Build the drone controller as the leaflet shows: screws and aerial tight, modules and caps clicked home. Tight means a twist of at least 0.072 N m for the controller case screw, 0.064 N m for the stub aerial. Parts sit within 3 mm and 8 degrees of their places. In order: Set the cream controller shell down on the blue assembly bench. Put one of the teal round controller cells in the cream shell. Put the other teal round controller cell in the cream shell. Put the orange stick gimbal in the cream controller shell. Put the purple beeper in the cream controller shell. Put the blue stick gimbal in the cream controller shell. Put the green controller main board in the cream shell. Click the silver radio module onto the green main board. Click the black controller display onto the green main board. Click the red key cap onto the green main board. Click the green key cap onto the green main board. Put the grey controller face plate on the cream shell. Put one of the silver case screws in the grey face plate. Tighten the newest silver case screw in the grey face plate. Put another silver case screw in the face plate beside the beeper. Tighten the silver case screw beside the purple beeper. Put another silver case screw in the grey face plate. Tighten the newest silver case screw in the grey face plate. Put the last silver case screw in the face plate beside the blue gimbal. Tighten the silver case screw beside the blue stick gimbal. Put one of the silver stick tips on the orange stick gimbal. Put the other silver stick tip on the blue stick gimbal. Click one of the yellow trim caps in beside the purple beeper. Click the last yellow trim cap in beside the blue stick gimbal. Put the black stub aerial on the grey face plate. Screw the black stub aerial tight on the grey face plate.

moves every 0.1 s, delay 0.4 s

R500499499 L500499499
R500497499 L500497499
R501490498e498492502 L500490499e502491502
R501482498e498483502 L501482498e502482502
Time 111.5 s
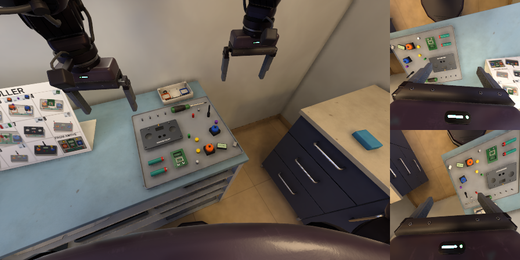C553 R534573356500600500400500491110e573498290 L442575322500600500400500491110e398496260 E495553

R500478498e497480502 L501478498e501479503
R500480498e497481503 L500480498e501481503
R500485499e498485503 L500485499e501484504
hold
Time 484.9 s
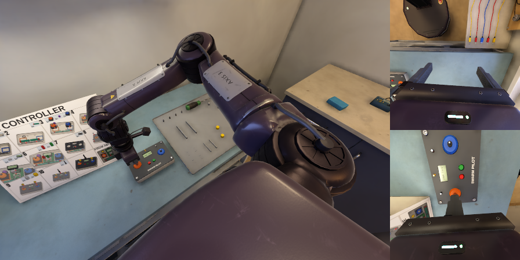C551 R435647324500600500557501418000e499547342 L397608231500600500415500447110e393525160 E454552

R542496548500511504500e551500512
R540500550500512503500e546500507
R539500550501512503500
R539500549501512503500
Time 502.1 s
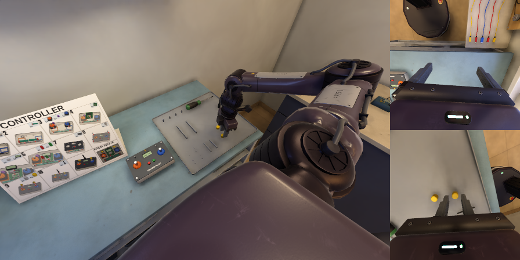C551 R533654367499600500527500404029e587554326 L397607231500600500415500447110e393525158 E454552

hold
R501505498
R501511498500500499500
R501512498
R501510498
R500505499
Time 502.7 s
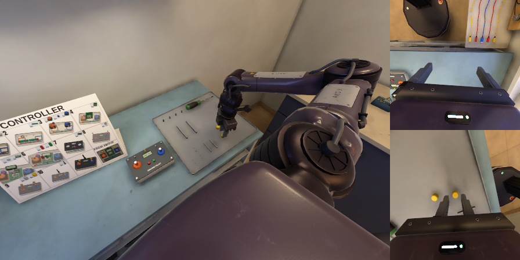C551 R532654367499600500527500404029e586554327 L397607231500600500415500447110e393525158 E454552

hold
hold
R501499498500500500471
hold
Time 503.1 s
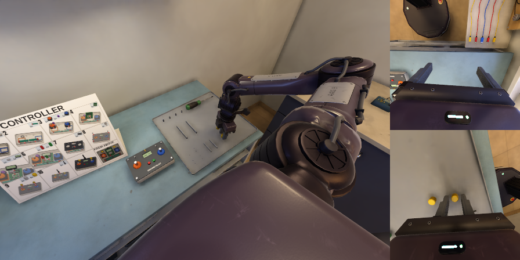C551 R532659366500600500527500404029e585554329 L397607231500600500415500447110e393525158 E454552

hold
hold
hold
hold
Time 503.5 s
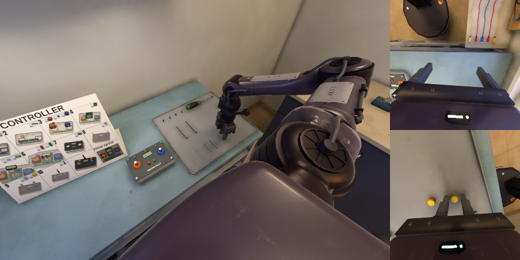C551 R532660366500600500527500404029e584554329 L397607231500600500415500447110e393525158 E454552

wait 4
R501499499
hold
hold
hold
R500488499
R500476499
R500465498
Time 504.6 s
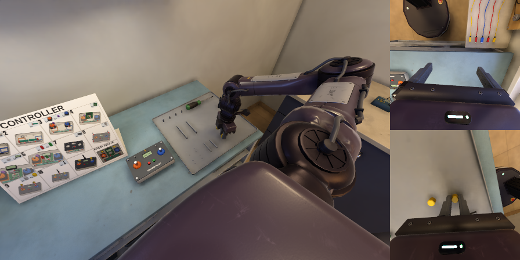C551 R533660366500600500527500404017e585554329 L397607231500600500415500447110e393525158 E454552

R496460497500501500500
R477470491500505500500
R456485485500508500500
R444494481500510500500
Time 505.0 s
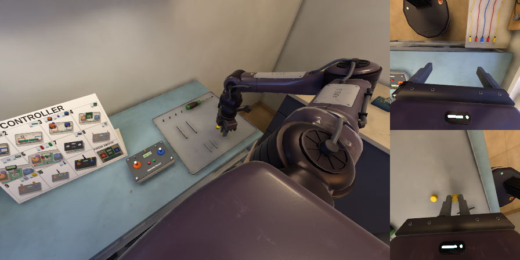C552 R533653366500600500527500404017e586554327 L397607231500600500415500447110e393525158 E454552

R440498479499512500500
R440499478499512500500
R441499478500512500500
R441499478500513501500
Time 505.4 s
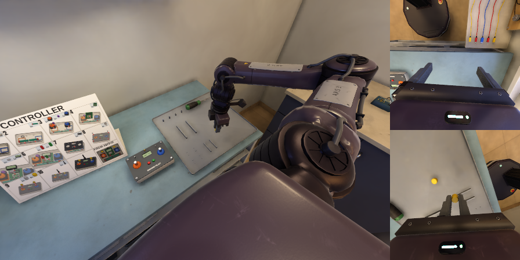C551 R519642362500600500519500402017e584553329 L397607231500600500415500447110e393525159 E454552

R441500478500513501500e441495519
R441499479500512500500e440496515
R440499479500512500500e437498509
R440499478500512501500e437493503
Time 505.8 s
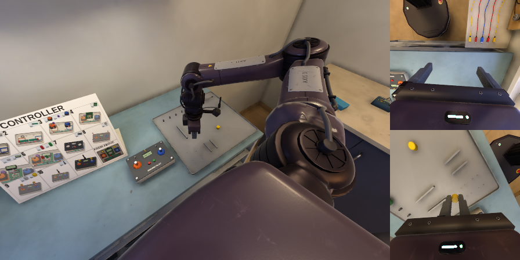C551 R493642353501600500500500400017e564549343 L398607231500600500415500447110e394525158 E454552

R441499479500512501500e438494497
R441499480500512500500e439499492
R443500479500512500500e438496485
R449503481500511501500e445497482
